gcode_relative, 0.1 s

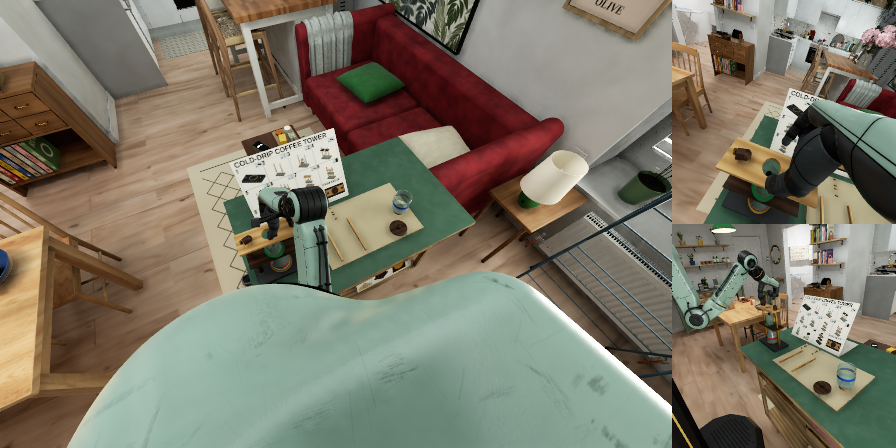R 507 -108 311, 10 35 -93, 97 -25 2, 38, tips 20 14 149, 20 90 150, 8 52 90, -13 49 80. Camera 84 -40 953, 40 -30 -86, -60 -80 0

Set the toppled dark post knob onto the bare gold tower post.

G91 G1 X2.7 Y9.3 Z0.5 A3.4 B-0.5 C2.3 S25.5
M100 (thumb) 0.0 3.3 0.0
M100 (index) 0.1 2.6 0.0
